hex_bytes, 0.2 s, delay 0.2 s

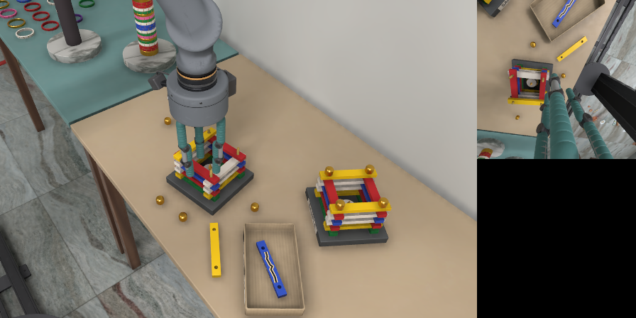R -49 591 543, 1 100 0, 19 0 -98, 43. Camera 760, 3 73 68, 100 -4 0

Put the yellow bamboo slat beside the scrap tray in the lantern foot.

7D699399A7FB7F0677A91
